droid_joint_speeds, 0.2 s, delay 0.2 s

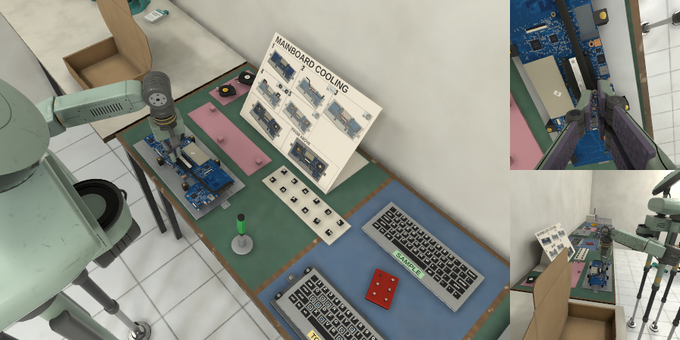R joints -103 94 76 131 78 98 76, 508 213 75, 0 0 -100, -97 26 0, 6. Torso joints 615. Base. Camera 227 -493 974, 38 45 -81, 76 -65 0

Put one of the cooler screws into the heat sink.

[-0.02, -0.03, 0.04, 0.00, 0.03, -0.02, 0.03, 0.95, 0.000, 0.000, 0.000, 0.00]
